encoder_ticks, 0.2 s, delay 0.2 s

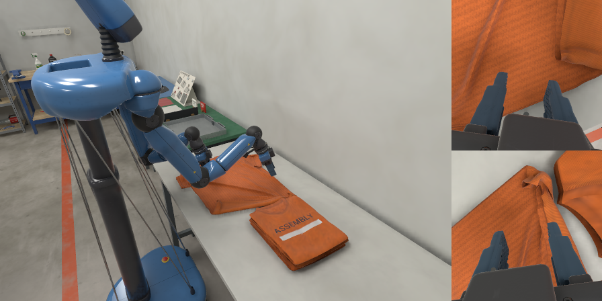R joints -2 22 99 -11 -99 28, 623 -236 167, 37 -17 -91, -49 -87 -4, 47. L joints -45 1 125 -3 -108 9, 367 -52 148, 26 -19 -95, -56 -83 1, 44. Torso joints 700. Base. Camera -99 -1181 902, 40 79 -46, 88 -47 -5
2024,2298,3171,1927,922,2372,47,1540,2059,3472,2013,823,2151,44,700,0,0,2048

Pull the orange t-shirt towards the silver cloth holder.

2011,2289,3185,1916,919,2327,47,1558,2075,3455,2002,814,2171,47,700,0,0,2048
